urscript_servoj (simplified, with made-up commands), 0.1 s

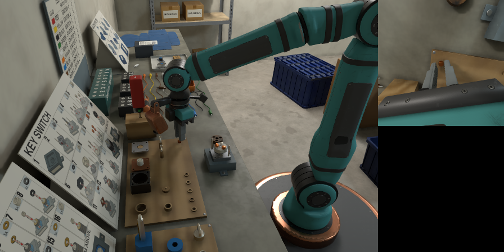R joints 30 -7 121 0 67 -37, 489 -243 29, 0 0 -100, -13 99 0, 18. Camera 791 529 596, -34 -77 -54, -91 41 -1
servoj([0.5167, -0.1290, 2.1034, 0.0024, 1.1640, -0.6494])
rq_move(214)

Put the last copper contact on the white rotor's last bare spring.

servoj([0.5195, -0.1228, 2.1245, 0.0024, 1.1360, -0.6520])
